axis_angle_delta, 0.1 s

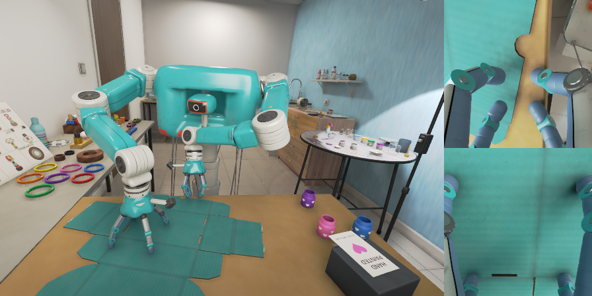R 501 -77 12, 0 0 -100, 72 -69 0, 126, tips 0 -74 123, 73 0 123, 0 74 122, -75 0 122. L 289 16 19, 30 11 -95, -52 -81 -26, 37, tips 0 25 123, 25 0 123, 0 -25 123, -25 0 123. Base. Camera 919 182 425, -94 -11 -32, -14 99 6

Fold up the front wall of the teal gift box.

right position: -0.2 -0.1 -1.7; rotation: -0.35 -0.91 -0.21 0.4; gripper: 11.9; thumb: 0.0 0.3 0.1; index: 0.1 0.0 0.0; middle: 0.0 -0.2 0.1; ring: 0.6 0.0 0.2
left position: 0.2 0.1 -0.1; rotation: 0.09 0.99 0.08 0.1; gripper: 3.7; thumb: 0.0 0.0 -0.1; index: 0.0 0.0 0.0; middle: 0.0 0.0 0.0; ring: 0.0 0.0 0.0
base: 0.0 0.0 0.0
